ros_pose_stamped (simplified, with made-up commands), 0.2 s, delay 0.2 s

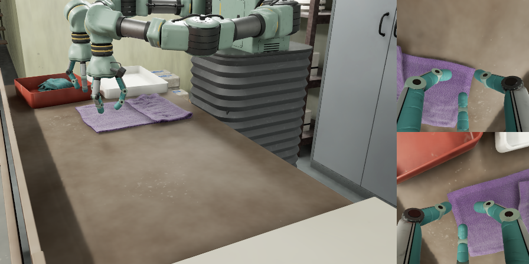R 618 -116 85, 0 0 -100, -71 70 0, 43, tips 0 -30 147, 26 15 147, -26 15 146. L 618 126 85, 0 1 -100, 71 71 0, 45, tips 0 30 147, 26 -15 147, -26 -15 146. Base. Camera 920 1204 440, -46 -81 -37, -87 49 2
right_pose: {position: {x: 0.6177, y: -0.1163, z: 0.0855}, orientation: {x: -0.385, y: 0.923, z: -0.001, w: 0.000}}
right_gripper: {position: 0.0434}
right_thumb: {thumb_x: 0.0000, thumb_y: -0.0299, thumb_z: 0.1467}
right_index: {index_x: 0.0259, index_y: 0.0148, index_z: 0.1467}
right_middle: {middle_x: -0.0255, middle_y: 0.0146, middle_z: 0.1463}
left_pose: {position: {x: 0.6178, y: 0.1264, z: 0.0855}, orientation: {x: -0.382, y: -0.924, z: -0.003, w: 0.001}}
left_gripper: {position: 0.0446}
left_thumb: {thumb_x: 0.0000, thumb_y: 0.0305, thumb_z: 0.1471}
left_index: {index_x: 0.0263, index_y: -0.0147, index_z: 0.1469}
left_middle: {middle_x: -0.0262, middle_y: -0.0151, middle_z: 0.1465}
base: {forward: 0.0000, left: 0.0000, turn_left: 0.000}

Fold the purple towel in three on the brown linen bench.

right_pose: {position: {x: 0.6331, y: -0.1222, z: 0.0561}, orientation: {x: -0.385, y: 0.923, z: -0.002, w: 0.000}}
right_gripper: {position: 0.0439}
right_thumb: {thumb_x: 0.0000, thumb_y: -0.0300, thumb_z: 0.1467}
right_index: {index_x: 0.0262, index_y: 0.0149, index_z: 0.1468}
right_middle: {middle_x: -0.0259, middle_y: 0.0147, middle_z: 0.1464}
left_pose: {position: {x: 0.6302, y: 0.1172, z: 0.0558}, orientation: {x: -0.382, y: -0.924, z: -0.003, w: 0.001}}
left_thumb: {thumb_x: 0.0000, thumb_y: 0.0306, thumb_z: 0.1471}
left_index: {index_x: 0.0262, index_y: -0.0152, index_z: 0.1470}
left_middle: {middle_x: -0.0263, middle_y: -0.0154, middle_z: 0.1466}
base: {forward: 0.0000, left: 0.0001, turn_left: 0.000}
